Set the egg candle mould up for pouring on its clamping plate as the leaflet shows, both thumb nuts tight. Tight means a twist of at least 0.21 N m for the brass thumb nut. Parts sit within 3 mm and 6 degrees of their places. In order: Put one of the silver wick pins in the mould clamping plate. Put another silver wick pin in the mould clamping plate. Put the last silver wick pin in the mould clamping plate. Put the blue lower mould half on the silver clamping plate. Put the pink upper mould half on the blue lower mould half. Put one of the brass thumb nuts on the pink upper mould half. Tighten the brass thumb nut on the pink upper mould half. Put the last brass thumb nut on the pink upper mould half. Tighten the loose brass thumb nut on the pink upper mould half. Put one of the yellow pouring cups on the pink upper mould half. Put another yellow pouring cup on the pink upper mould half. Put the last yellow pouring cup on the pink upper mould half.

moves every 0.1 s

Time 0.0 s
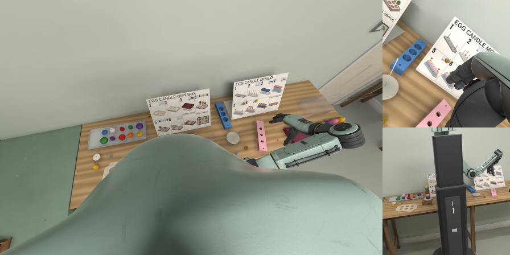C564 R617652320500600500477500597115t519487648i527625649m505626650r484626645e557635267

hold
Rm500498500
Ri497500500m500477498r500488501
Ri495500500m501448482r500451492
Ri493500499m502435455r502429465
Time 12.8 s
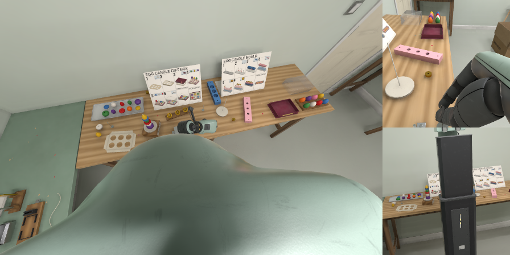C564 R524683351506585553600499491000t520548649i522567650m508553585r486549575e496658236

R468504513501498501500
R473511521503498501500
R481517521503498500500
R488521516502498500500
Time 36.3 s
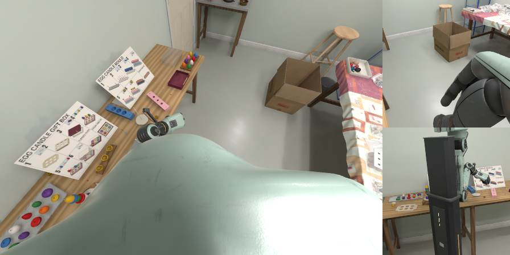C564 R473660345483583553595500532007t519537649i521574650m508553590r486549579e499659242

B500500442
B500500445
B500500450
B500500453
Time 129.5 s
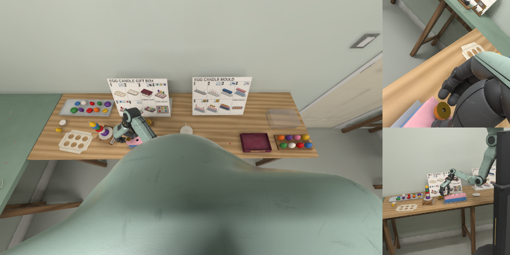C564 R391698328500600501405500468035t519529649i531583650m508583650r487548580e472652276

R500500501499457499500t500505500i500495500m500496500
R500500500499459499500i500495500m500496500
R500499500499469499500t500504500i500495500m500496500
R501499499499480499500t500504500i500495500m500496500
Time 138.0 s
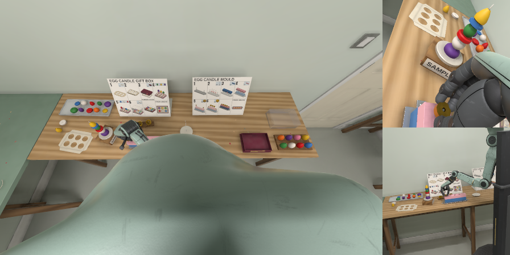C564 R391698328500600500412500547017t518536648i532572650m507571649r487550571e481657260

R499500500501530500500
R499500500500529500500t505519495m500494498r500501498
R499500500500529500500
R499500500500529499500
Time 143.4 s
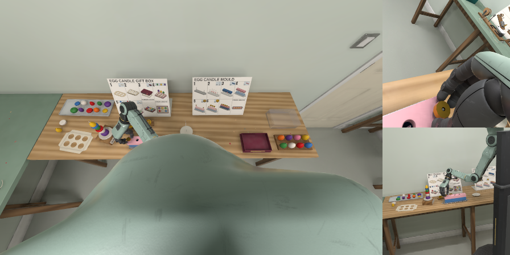C564 R391699328499600501426500433026t520533649i531578650m508578650r487549580e464646286

R500499499499474499500t499504500i500493500m500494500
R501499499500485499500t500504500i500496500m500494500
Rt500499500i499499499m500494500
R501500500500506499500t500503499i499495498m500498499
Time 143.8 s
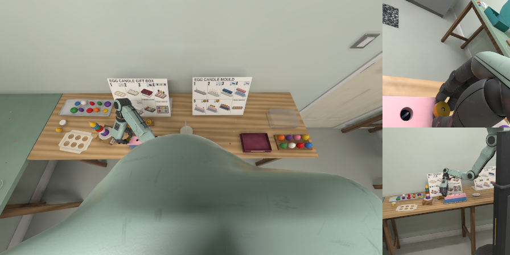C564 R391698328500600501446500416021t520534649i531575651m508573651r487549580e459641291

R501500500499514500500t501511497i498491497m500496497r500500498
R501500500500525500500t502519495i498489497m500493496r500500496
R501500500500537500500t503521494i498488497m500491496
R501500500500543500500r500500496
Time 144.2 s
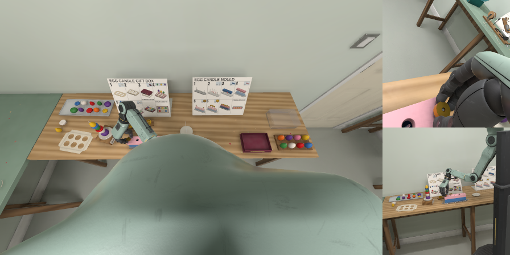C564 R391698328500600500419500442019t519535649i531573650m508573650r487549576e467647283

R501500500500542500500r500500497
R500500499500540501500r500500497
R500500499501538501500r500501497
R500500499501535500500
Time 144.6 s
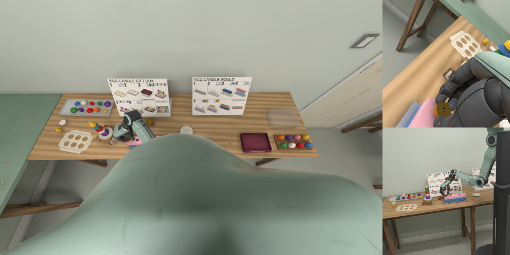C564 R391698328500600500400500500018t518535649i531573651m508573650r487549573e477654269

R500500499501533500500m499491496r500501497
R500500499501532500500
R500500499500530500500r500501497
R499500499500529500500
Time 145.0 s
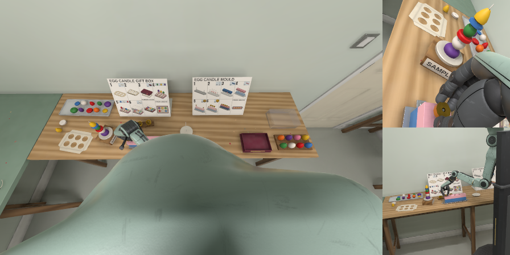C564 R391698328500600499412500547018t518535649i531572651m508572650r487550570e482657260

R499500499501530500500
R499500499501530500500t505520494r500501499
R499500499501530500500
R499500500500529499500
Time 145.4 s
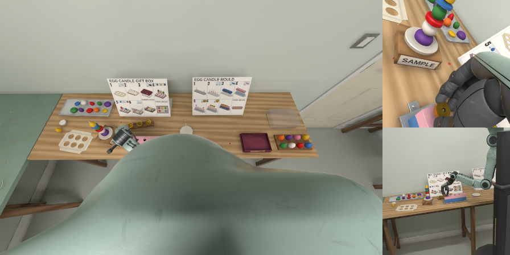C564 R391698328499600500442500581018t518535649i531572651m508572650r487551568e482657257

R499500500500530499500
R499500500500532499500
R498500499500534500500
R498500500500535500500
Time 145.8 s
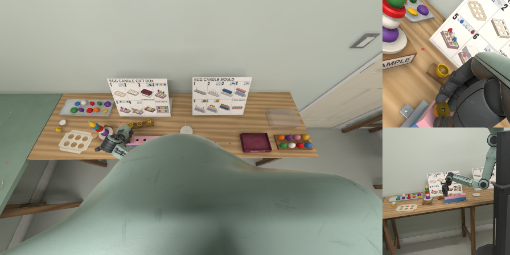C564 R391698328499600500486500599018t518535649i531572651m508572650r487551568e475656258

R498500500500537499500
R498500500500539499500
R498500500500537499500
R498500500500528499500t506520494
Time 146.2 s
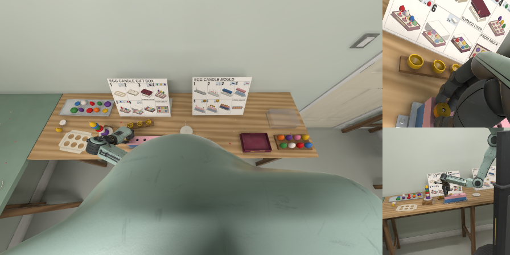C564 R392699328499600500542500591018t518535649i531572651m508572650r487551568e461651263

R498500501500518499500
R498500501499508499500
hold
hold
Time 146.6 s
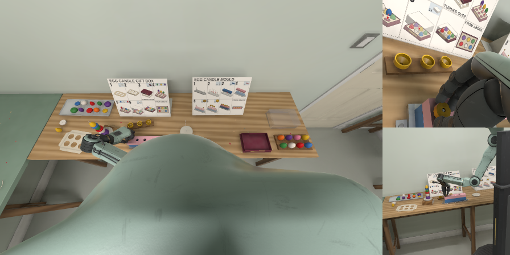C564 R391699328500600500556500583018t518535649i531572651m508572650r487551568e456649265

R500500500500500500500
hold
hold
hold
R500500500
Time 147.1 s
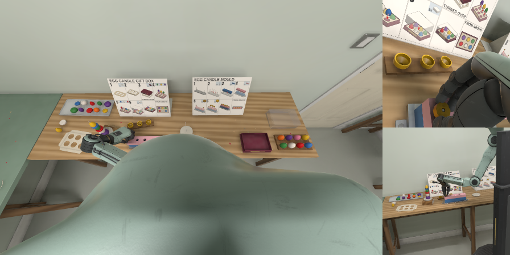C564 R392698328500600500556500583018t519535649i531572651m508572649r487551568e456649265

hold
Rt506521494m500493497
hold
Rt505516496i498492497m500495498
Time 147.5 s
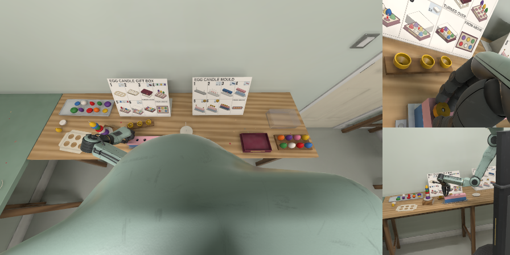C564 R392698328500600500556500583018t519535649i531572651m508572649r487551568e456649264

R499500501500499500500t501505499i499497499m500498499
R498500501500497500500t499500500i500500499m500501500
R498500501500492500500t500499500i500501500
R498500501500485500500m500501500
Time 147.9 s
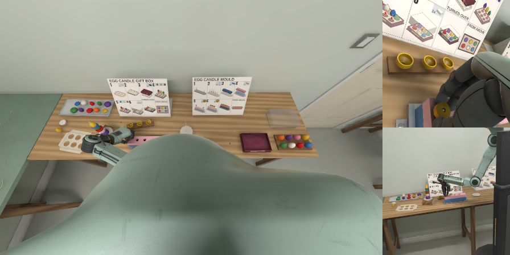C564 R391698328500600500550500586021t518533649i531574650m508574650r487551568e458650264

R499500501500473500500t500499500i500501501
R500500500500463500500t501497500i500503500m500502500
R501500499500461501500t500494500i500507500m500508500r500499503
R501500500500463501500i500509499m500511499r500498507
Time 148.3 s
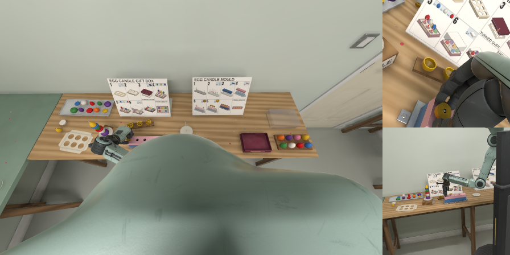C564 R391698328500600500503500600027t519530649i531577651m508576650r487551568e470655260

R500500500500465501500t500497500r500497508
R500501500500467501500t501501500m500503500r500498508
R501500500501469501500i499501500r500499505
R501500500500470501500r500500503
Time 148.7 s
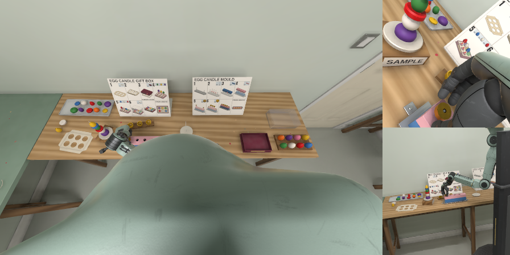C564 R391698328500600500453500588037t519528649i531584650m508584650r487548578e480657257

R501500500500471501500i500499500r500500502
R500500501500471500500
R500500501500471500500
R500500501499471501500
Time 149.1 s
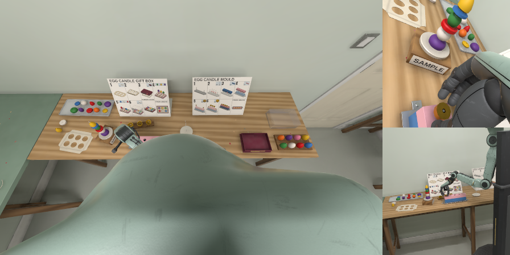C564 R391698328501600501419500559035t520529649i531583650m508584650r487548580e482657259

R501500500499471501500
R501500500500469500500
R500500500500468500500
R500501500499468500500
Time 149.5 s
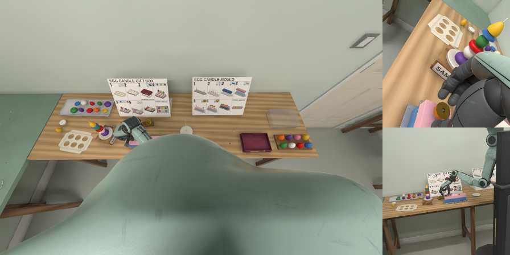C564 R391698328500600501401500516035t520529649i531583650m508584650r487548580e479656265

R500501500499466499500
R500500500499463499500
R500499500499460500500t500503500i500497500m500498500
R501500501499458499500t500506500i500495500m500495500
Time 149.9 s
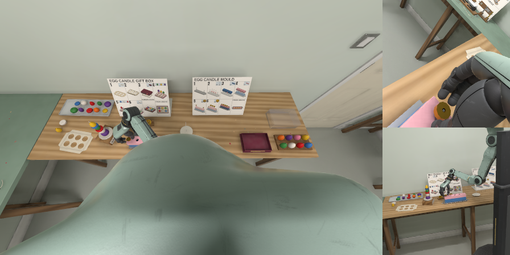C564 R391699328499600501408500460035t520529649i531582650m508583650r487548580e471651278

R500500501499457499500i500495500
R500499500499464499500t500505500i500494500m500495500
R500499499499474499500t500505500i500494500m500495500
R500500499499485499500t500501500i500494500
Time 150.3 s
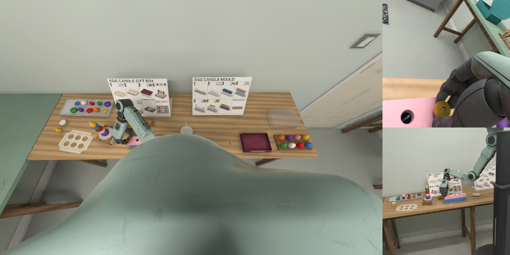C564 R391699328499600500442500419023t520535649i531576650m508577650r487548580e460642290

R501499499500495499500t500500499i499499499m500495500
R500500500500506499500i499500499m500495500
R500500500500514499500t499503499i499497499m501500500
R501500500500525500500t500511498i499493499m500498498r500500498
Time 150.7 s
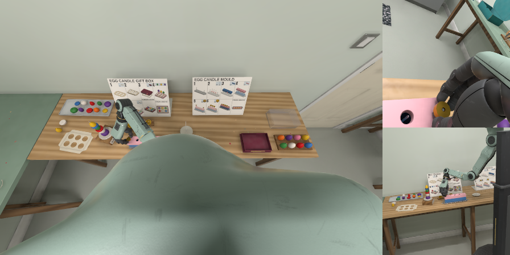C564 R391698328500600500437500422022t520534649i531575650m508574650r487548580e461643289

R501500500500537500500t501516496i499491498m500496497r500500496
R501500500500542500500t503518495i499490497m499493497
R500500500500542501500t504519495i498489497m500493497r500500496
R499500500501540501500m500492497r500500497
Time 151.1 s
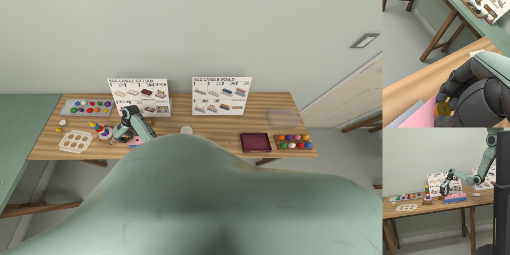C564 R391699328500600499404500471017t518537648i531573650m508573649r487548576e472652276

R499500500501538500500t504519495r500500497
R500500500501535500500m500494497r500501497
R499500500501532500500
R499500500501531500500t504519494i498489496r500501497
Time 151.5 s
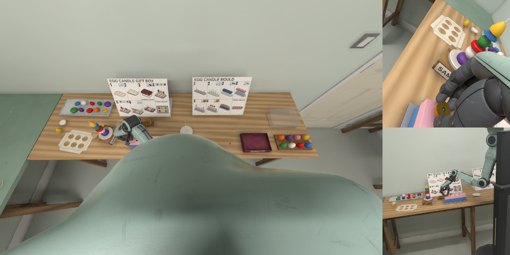C564 R391699328501600499403501525017t518537649i531573650m508572649r487549572e479656264

R499500500501531501500
R499500500501530500500m499494498r500501497
R499500500501529500500
R499500500501529500500
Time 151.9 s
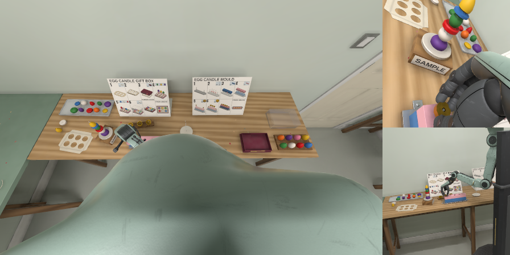C564 R391699328500600500425500566017t518537649i531573650m507572649r487550569e482657258

R499500500501530500500t505520494r500502499
R499500500500530500500
R499500500500530499500
R499500501500531499500
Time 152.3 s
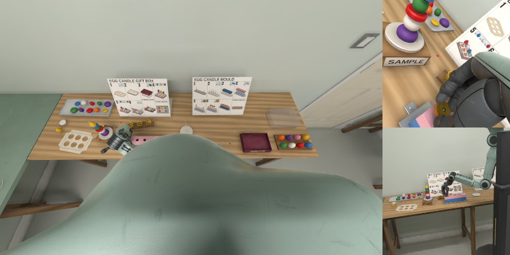C564 R391699328499600500462500592017t518537648i531573650m507572649r487552568e479657257

R498500501500533499500
R498500501500535499500
R499500501500537499500
R499500501500540499500t506520494m500495498
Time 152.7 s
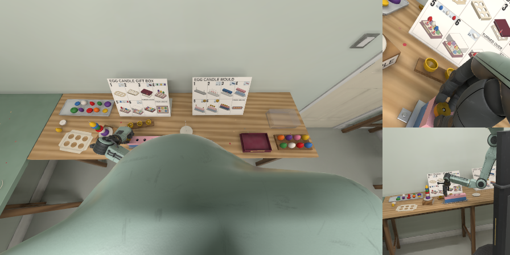C564 R391699328499600500514500599017t518537649i531573650m507572649r487552568e468654260

R498500501500537499500
R499500501500528499500
R499500501500517499500
R499500501499508499500
